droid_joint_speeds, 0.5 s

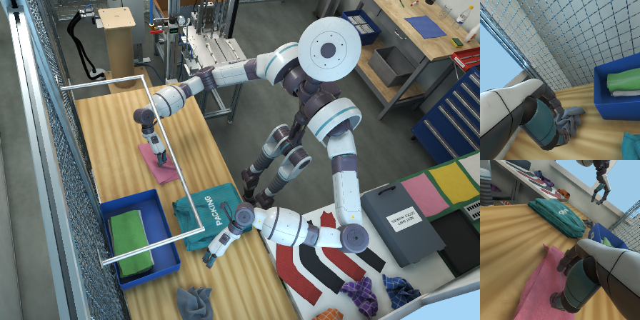R joints 41 41 -37 79 88 -80 -76, 641 -265 48, 0 4 -100, -3 100 4, 51, tips 21 22 153, 30 94 155, 6 94 155. L joints 55 64 -60 114 26 -76 78, 674 388 220, 16 7 -98, -88 -44 -17, 40, tips 21 -28 153, 30 -88 154, 5 -88 155. Torso joints 568. Base. Camera 1042 704 1669, -41 -39 -82, -85 49 19

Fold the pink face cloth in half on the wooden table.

[-0.01, -0.02, -0.01, -0.04, -0.01, 0.02, -0.04, 0.57, 0.000, 0.000, 0.000, 0.000, 0.000, 0.000, 0.000, 0.000, 0.000, 0.00, 0.00, 0.00, 0.00, 0.00, 0.00, 0.00, 0.67, 0.000, 0.000, 0.000, 0.000, 0.000, 0.000, 0.000, 0.000, 0.000, 0.000, 0.000, 0.000, 0.000]
